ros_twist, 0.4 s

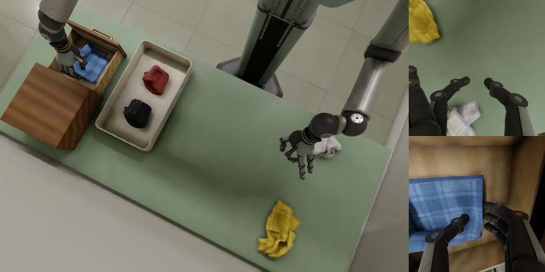R 497 -694 830, 24 -1 -97, 97 1 24, 27, tips 0 -23 145, 23 21 146, 0 22 147, -23 21 146. L 425 259 888, 34 0 -94, -47 -87 -17, 26, tips 0 23 145, 23 -103 129, 0 -21 147, -23 -102 129. Base. Camera 622 -5 1783, -12 -6 -99, -46 89 0

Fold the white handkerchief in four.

right_twist: {linear: {x: 0.003, y: -0.001, z: 0.043}, angular: {x: 0.00, y: 0.00, z: 0.00}}
right_gripper: {position: 0.027}
right_thumb: {thumb_x: 0.000, thumb_y: 0.000, thumb_z: 0.000}
right_index: {index_x: 0.000, index_y: 0.000, index_z: 0.000}
right_middle: {middle_x: 0.000, middle_y: 0.000, middle_z: 0.000}
right_ring: {ring_x: 0.000, ring_y: 0.000, ring_z: 0.000}
left_twist: {linear: {x: 0.000, y: 0.000, z: 0.000}, angular: {x: 0.00, y: 0.00, z: 0.00}}
left_gripper: {position: 0.026}
left_thumb: {thumb_x: 0.000, thumb_y: 0.000, thumb_z: 0.000}
left_index: {index_x: 0.000, index_y: 0.000, index_z: 0.000}
left_middle: {middle_x: 0.000, middle_y: 0.000, middle_z: 0.000}
left_ring: {ring_x: 0.000, ring_y: 0.000, ring_z: 0.000}
cmd_vel: {linear: {x: 0.000, y: 0.000}, angular: {z: 0.000}}
